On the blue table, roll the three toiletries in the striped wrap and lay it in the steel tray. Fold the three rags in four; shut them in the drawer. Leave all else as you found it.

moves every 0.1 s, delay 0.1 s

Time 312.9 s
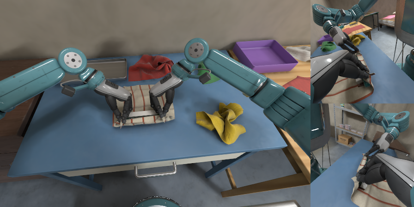C554 R506606317502590456400500495000t515542625i522548625m503547626e583573297 L473607313506590456402498482000t515461626i525450626m503454626e397564280 E494554

R500500501 L500500501
R500501501500500500500
hold
R500500500
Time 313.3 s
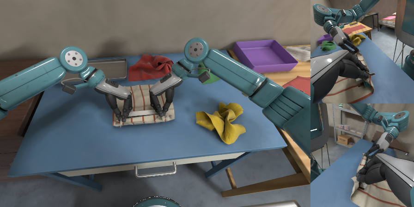C554 R506606318502589455400500496000t515542625i522548625m503547626e582573298 L473607314506589455402498482000t515461626i525450626m503454626e398564281 E494554

R500500500499500500500
R500500501498500499500 L500500502498500500500
R500500503497501499500 L499500504496499500500
R499501505495502498500 L499500506495499500500
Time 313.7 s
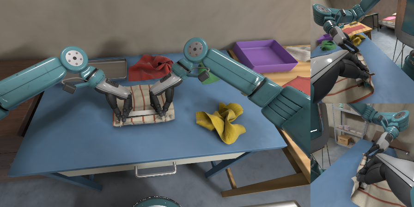C554 R506606318502588453400500496000t515542625i522548625m503547626e582573298 L472607314506588454402497482000t515461626i525450626m503454626e399564281 E494554

R499501507493502498500 L499500507493499500500e509496508
R499501508492502498500 L499500508492499500500
R500501507492502498500 L499500508492499501500t501479493i495512495m501505497
R499501507493502497500 L499501507493499501500t501484495i495509497m501503498
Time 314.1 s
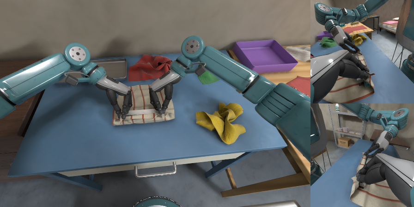C554 R506607321503583444400503499000t515542625i522548625m503547626e578572300 L472607317507583445402495481000t515461626i525450626m503454626e402563284 E494554

R500501507493502497500 L499501507493499500500t501485496i496508497
R499501507493502497500 L499501507492499500500t501486496
R499502507492502498500 L500502507492498501500m501503498
R499502506492502498500t502515494i498491496m502495497 L500502507492498501500
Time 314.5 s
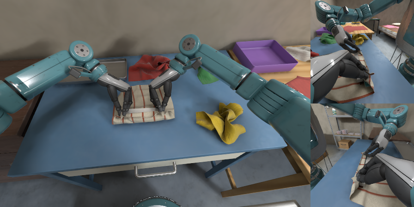C554 R505607323504576435400507501000t515542625i522548625m503547626e573571302 L472607320507576436402493480000t514460626i522449626m503453626e408563287 E494554

R500502506493502497500t501510497i498494498m502497498 L499502507492499501500t502485495i498510496
R500502507493502497500t501508497i499495498m501497498 L499503507493499501500t502483495i498511496m501504498
R499502506493501497500i499495498 L499503507493499501500t502482494i498512495m501505497
R499502505494501498500 L499504505494499501500t502480493i499513494m501506497
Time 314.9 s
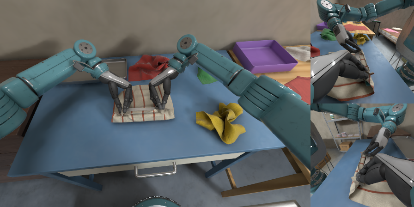C554 R505607326505568427401510503000t515541625i522549625m504547626e566569303 L471607322508569428403489479000t515460626i521448626m504452626e415563290 E494554

R500501503496501499500 L500501503496499500500t501485495i499510496m500504498
R500500501498501499500 L500500501498499500500t501486496
R500500501
hold
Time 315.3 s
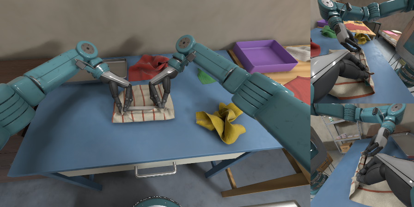C554 R505607327505564423401512504000t515541625i522549625m504547626e562568304 L471607323509565424403488478000t515460626i522448626m503452626e419563292 E494554

Lt501485495i498511496
Li498512496m501505498
R500498500t501510497 L500498501t501484495
R500496501501500500500 L500496501501500501500
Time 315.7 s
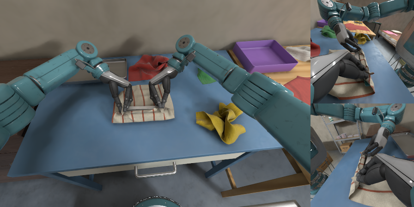C554 R505607327505564424401512504000t515541625i522549625m504547626e562567304 L471607323509565424403488478000t514460626i521448626m503452626e419563292 E494554

R500494501502501499500 L500494502501499502500t502482494i499512495
R500493502502502499500 L500493502501499502500m501505497
R500494503502502499500 L500493503501498502500t502481494
R499496505501501498500 L499495505
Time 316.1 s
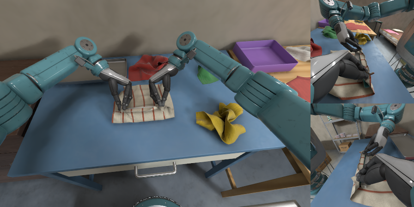C554 R505605327505566425401513506000t515541625i522549625m504547626e564567304 L471605324508566425404486477000t515461626i522449626m504453626e418562292 E494554

R499499506499502497500 L499499508499498502500
R499502507498502497500 L499502509498498502500t502480493i498512495
R500504508498502497500 L500504508498498502500t502479493
R499505508498502498500 L499505507498498502500
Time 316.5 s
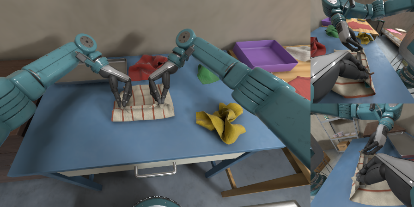C554 R505605330505565424402517508000t515541625i522549625m504547626e561565305 L471604327508565425405483475000t514461626i521449626m504453626e421560293 E494554

R499507507498502498500 L499507507497498503500t502479493i499513495
R499507505498501498500 L500507506t502479493m501506497
R500506504499501498500 L500506505498499502500
R500504503 L499504503t502478493
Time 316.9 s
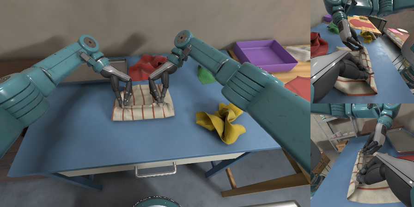C554 R504607333505562422403520510000t515541625i522549625m504547626e554562306 L471607330508563423406479473000t515461626i522449626m504452626e428559295 E494554

R500502502500500499500 Li498514494
Lt502477492
Li498515494m500507496
hold
